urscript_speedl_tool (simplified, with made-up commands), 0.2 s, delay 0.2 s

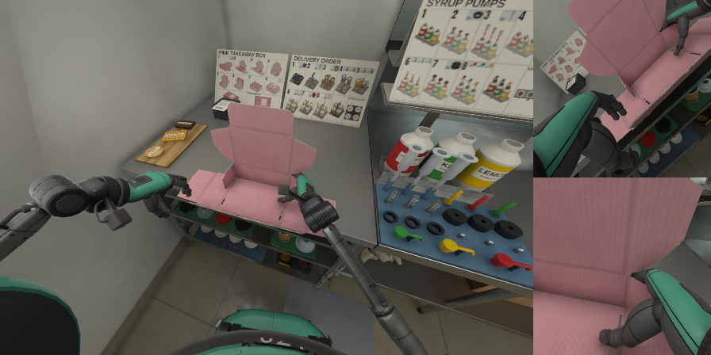R 68 484 390, -44 80 42, 41 -24 88, 77, tips 23 4 125, 22 98 125, 4 94 125, -12 91 122, -28 92 108. L -252 404 282, 9 99 14, -50 16 -85, 60, tips 15 -9 124, 24 -84 125, 6 -85 125, -9 -40 66, -21 -40 59. Base. Head 7 42. Camera 508, 0 73 68, 100 1 0

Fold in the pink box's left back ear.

right: speedl(in_tool([0.000, 0.000, 0.000, 0.00, 0.00, 0.00]), a=5)
right: rq_move(40)
right: set_thumb([0.000, 0.000, 0.000])
right: set_index([0.000, 0.000, 0.000])
right: set_middle([0.000, 0.000, 0.000])
right: set_ring([0.000, 0.000, 0.000])
right: set_little([0.000, 0.000, 0.000])
left: speedl(in_tool([0.014, 0.031, 0.117, 0.43, 0.13, -0.34]), a=5)
left: rq_move(95)
left: set_thumb([0.000, 0.000, 0.000])
left: set_index([0.000, 0.000, 0.000])
left: set_middle([0.000, 0.000, 0.000])
left: set_ring([0.000, 0.000, 0.000])
left: set_little([0.000, 0.000, 0.000])
set_base([0.000, 0.000, 0.00])
set_head([0.00, 0.00])
